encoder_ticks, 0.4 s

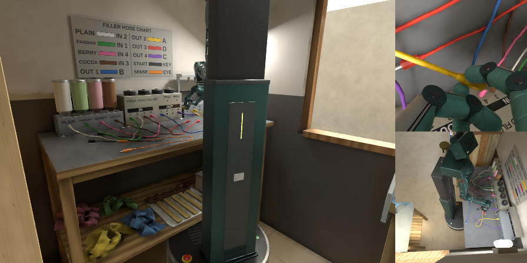R joints 8 -5 107 -5 -102 -100, 347 37 99, -1 58 -82, -2 82 58, 21, tips 0 29 106, 12 7 150, -11 7 150. Torso joints 792. Base. Camera -889 458 298, 90 -35 -25, -36 -93 1
2140,1997,3271,1994,887,906,21,0,29,106,12,7,150,-11,7,150,792,0,0,2048

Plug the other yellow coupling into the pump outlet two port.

1976,2004,3246,1981,840,1440,18,0,29,106,-9,-5,135,10,-6,134,792,0,0,2048
